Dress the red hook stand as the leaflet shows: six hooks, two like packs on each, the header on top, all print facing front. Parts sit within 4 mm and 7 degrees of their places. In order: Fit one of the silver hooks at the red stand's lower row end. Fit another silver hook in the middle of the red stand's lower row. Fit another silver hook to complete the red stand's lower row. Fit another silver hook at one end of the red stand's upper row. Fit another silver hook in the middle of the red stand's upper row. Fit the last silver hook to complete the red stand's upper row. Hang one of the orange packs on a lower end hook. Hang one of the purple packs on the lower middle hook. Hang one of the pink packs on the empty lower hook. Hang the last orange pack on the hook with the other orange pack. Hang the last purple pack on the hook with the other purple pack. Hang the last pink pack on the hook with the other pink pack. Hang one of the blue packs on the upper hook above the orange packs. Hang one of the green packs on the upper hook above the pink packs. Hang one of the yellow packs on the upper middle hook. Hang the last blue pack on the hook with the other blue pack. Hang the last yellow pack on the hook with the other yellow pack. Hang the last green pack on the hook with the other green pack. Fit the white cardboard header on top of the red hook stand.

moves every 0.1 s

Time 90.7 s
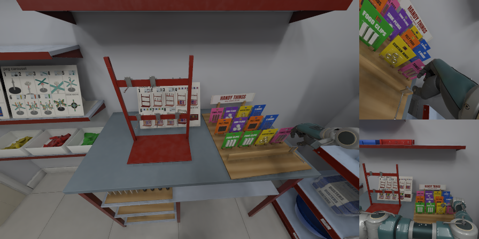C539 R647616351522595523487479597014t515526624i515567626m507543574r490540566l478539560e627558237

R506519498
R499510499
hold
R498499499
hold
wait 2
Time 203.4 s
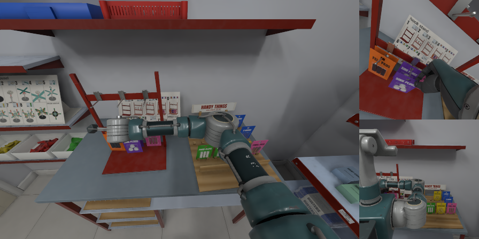C539 R447610353490598516500484599000t515541625i516554626m507545564r490542557l478542552e536568322

R497501517
R497501515
R498501511
R499501505
hold
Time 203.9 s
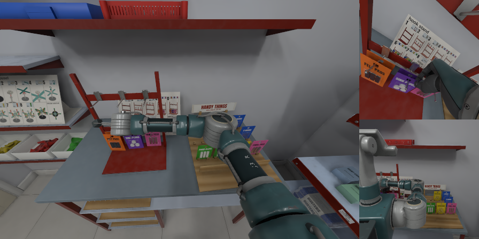C539 R446611360490598516500484599000t515541625i516554626m507545564r490542557l478542552e536569322

hold
hold
hold
R500499499t501504499i501496499
Rt500499500i500499500
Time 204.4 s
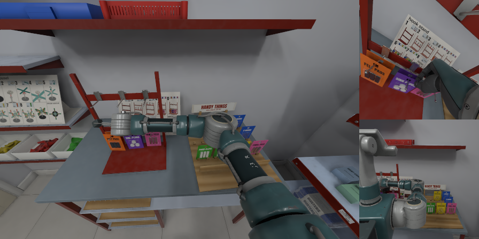C539 R447611360490598516500484599000t515541625i516554626m507545564r490542557l478542552e536569322

R499498499i500501500
R499497499t500499500i500502500
R499495498t500499500i500503500
R500493498t500497500i499503500e499492501
R500490499m500500501e498490501
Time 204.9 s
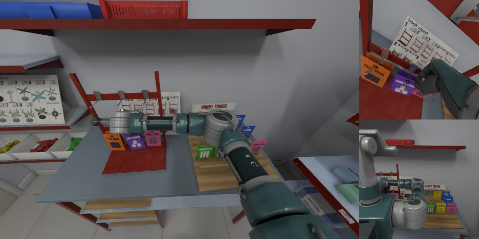C539 R447608360490598516500483599000t515538625i516557626m507545564r490542557l478542552e536567322

R500488498m500498503r500500503l501498503e500494500
R500488491m500498505r500499504l500499503e500497500
R503491482i500500499m500498505l501497504e502498500
R513493473m500501506l501498503e511499501
R526493469r500500502l501499503e524499501
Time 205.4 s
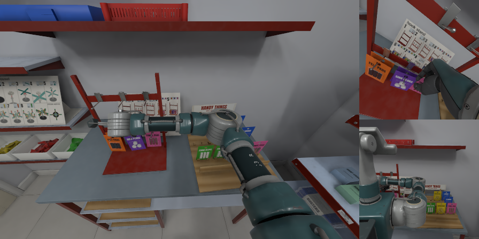C539 R450605352490598517500483599000t515536625i516557625m507543571r490541562l479538557e539566322

R542496477m500501503e539499501
R552496489m500500502r500500502e549499498
R557499498r500500502l500500501e555501494
R557499501499500499500l500500501e557498490
R557502501500500498500r500500502
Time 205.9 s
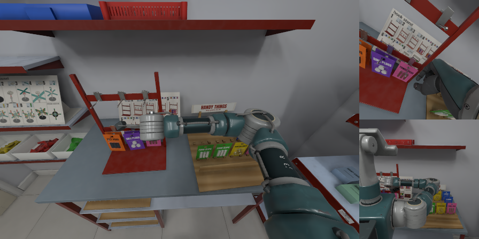C539 R477603349490598517500483599000t515536625i516557625m507543574r490541565l479539559e563565320

R556501502r500499501
R555501502r500499501
R555501503501500498500e554498473
R556502503e553496468
R556502503501500498500e551495464
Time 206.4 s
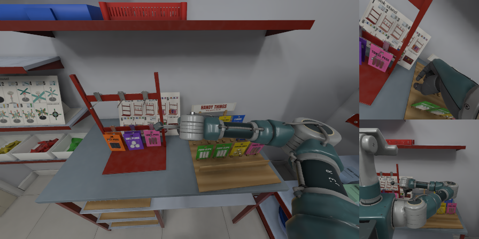C539 R507605351492598518500482598000t515536625i516557625m507543574r490540566l479539559e591565307

R556503502501500498500
R555502502501500498500
R555501503501500498500
R555502503
R555502503501500498500
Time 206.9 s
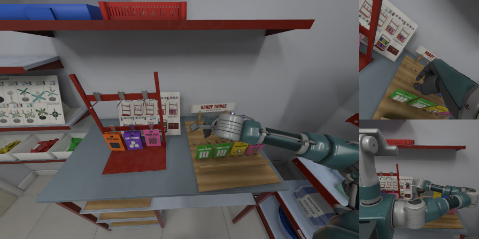C539 R536606353495598520499480598000t515536625i516557625m507543574r490540566l479539559e613564285

R556502503
R556502503502500498500
R556501503
R555502502501500499500
R555502503501500499500
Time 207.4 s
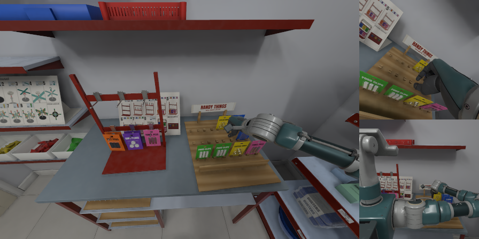C539 R566607356498598521498479598000t515536625i516557625m507543574r490540566l479539559e624561261

R555502503
R556501503501500499500
R556501503501500499500
R556502503501500499500
R555504503e502499484
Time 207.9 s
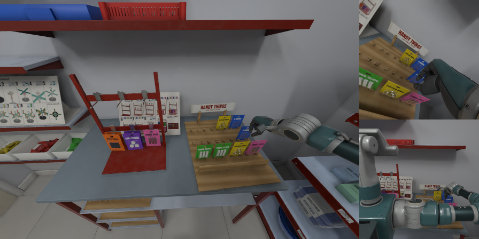C539 R596608358499597522497478597000t515536625i516557625m507543574r490540566l479539559e627558247

R554506503e502500488
R550512503e501501494
R542517502e500500498
R525519500
R509517499
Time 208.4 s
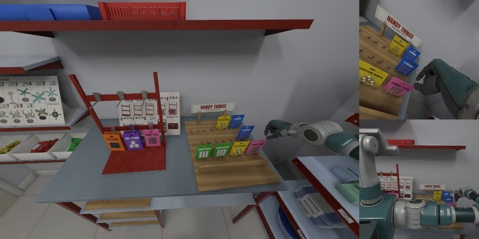C539 R616616360499597522497478597000t515536625i516557625m507543574r490540566l479539559e627558244

R499510499
hold
hold
hold
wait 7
R498504498t501498499i500501500
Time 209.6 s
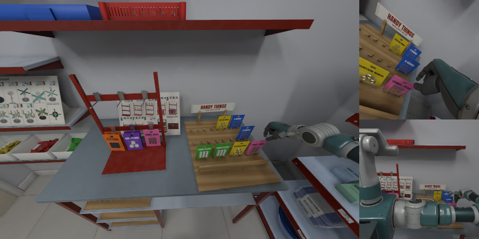C539 R616618360499597522497478597000t515536625i516557625m507543574r490540566l479539559e627558244

R498510497
R498513498t500499500
R498512499499500500500
R498507499
hold
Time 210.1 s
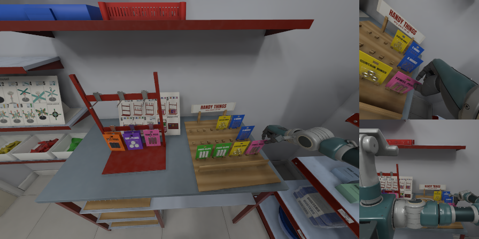C539 R616624359499598521497479598001t515535625i516558625m507543574r490540566l479539559e627559245

hold
hold
Rt500506500i500497501
hold
Rt500506500i500495500
Rt500503499i501496499
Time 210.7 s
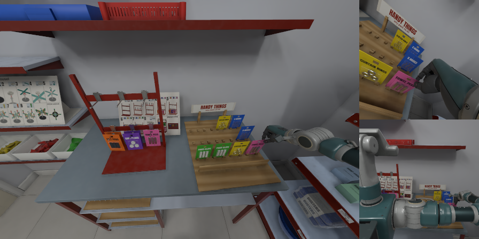C539 R616624359499598521497479598000t515540625i516556626m507543574r490540566l479539559e627559245

R498496499t500507497i501491497m500500498r500500499l500501499
R498492499t501508497i502491497m500500497r500500497l501500497
R499487499m500500497
R499484498m500500497r500500497l501500497
R498483498m500500497r500500497
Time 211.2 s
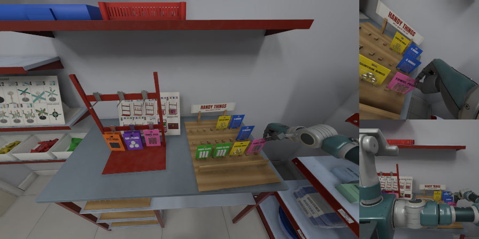C539 R616620359499598521497479598000t515541624i517554626m507544571r490540563l479539556e627558244

R498483499m500500497l500500498
R498487499m500500497r500500497l500501498
hold
Rm500500497r500501498
Rm500501498l500501499
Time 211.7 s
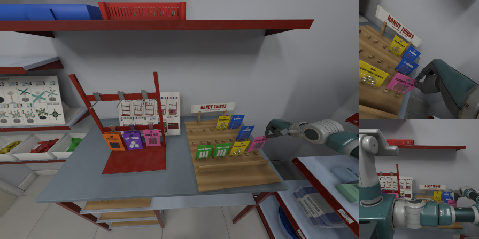C539 R616615359499598521497479598000t515541624i517554626m507544566r491540559l479540553e627558244

hold
R498497495m500501499r499501499l500501499
R496493488
R490485479
R481478470e501499471
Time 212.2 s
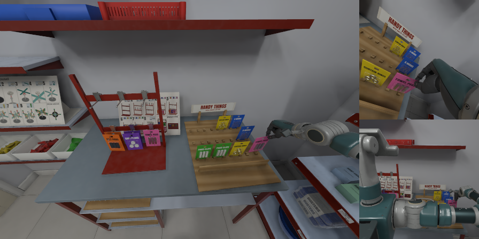C539 R614612355499598522497478598000t515541624i517554626m507545564r490542558l479541552e627557239

R471473466e499498468
R463472469e498497476
R457475476499500501500e499498485
R452476483e500501496
R449478488e501503506
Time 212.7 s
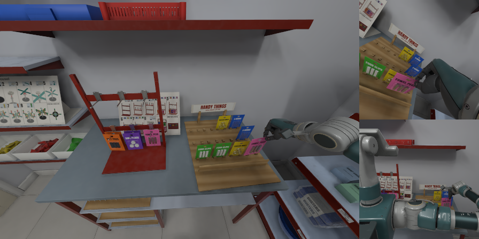C539 R596598341499598522498478598000t515541624i517553626m507545564r490542558l479541552e627556229

R446482492499501501500t502508498i500493498r500501499
R445486496499501502500
R444489498
R444493498499501501500
R443497497499501501500
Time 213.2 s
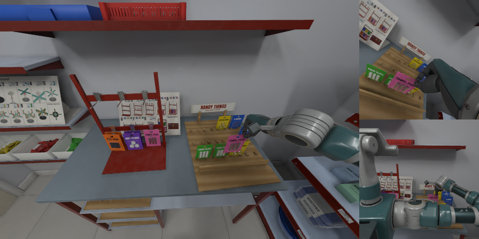C539 R568592339497598521500479598000t515541625i516554626m507545564r490542557l478541552e627558244

R443501496
R443505496500501501500
R444508495499501501500
R445511495e478506558
R445513496500500501500e472506557
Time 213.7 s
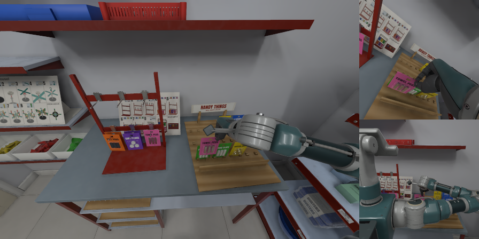C539 R539595337496598520502480598000t515541625i516554626m507545564r490542557l478541552e619561275

R445513497500501501500
R445514498
R445514499
R446514501500500501500
R446512503e448508539
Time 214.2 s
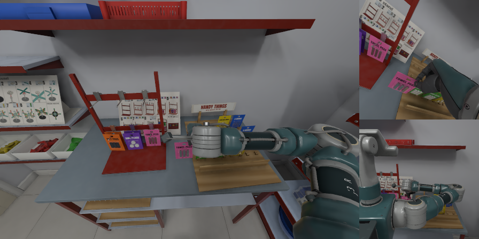C539 R511601337494598520503480598000t515541625i516554626m507545564r490542557l478541552e596566303

R446512504
R445510506500501500500
R445510507
R445509508e447505519
R452508512
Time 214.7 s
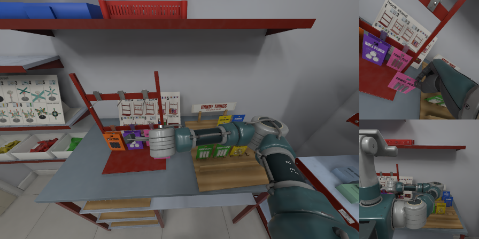C539 R483607340494598519505481598000t515541625i516554626m507545564r490542557l478541552e567570318

R463507519
R477506521
R490503520
R498500513
R500499505
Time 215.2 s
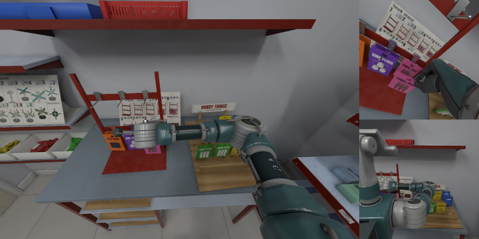C539 R472610350494598519504481598000t515541625i516554626m507545564r490542557l478541552e558571321

hold
hold
R499500499
hold
hold
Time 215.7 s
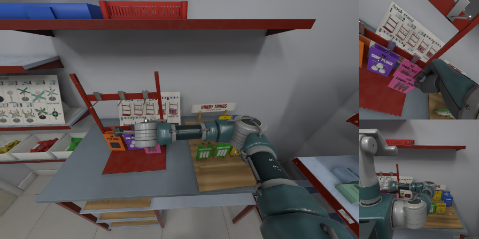C539 R472610350494598520504481598000t515541625i516554626m507545564r490542557l478541552e558572321

hold
hold
R499499502500497501500
R499499506499495501500
R500499510499495501500
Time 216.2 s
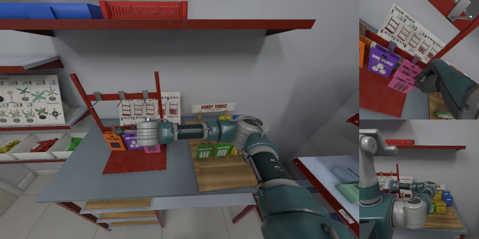C539 R472610352492598519501481598000t515541625i516554626m507545564r490542557l478541552e560572320

R499499513499496501500
R498500516e502495500
R498501518e499497500
R498501516e499500500
R498502512e499502500
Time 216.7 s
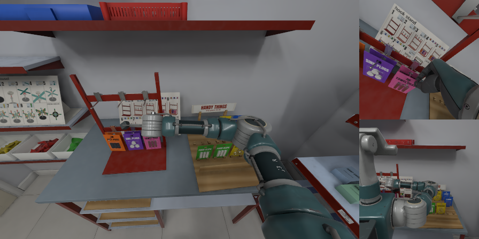C539 R472611360491598517498483598000t515541625i516554626m507545564r490542557l478541552e561571320

R499501506e499501500
Re500501500
hold
hold
R499499499
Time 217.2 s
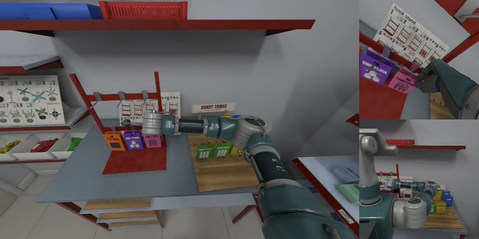C539 R471611362491598517498482598000t515541625i516554626m507545564r490542557l478541552e560571320

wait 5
R499500498
hold
hold
hold
Rt501504499i501496499
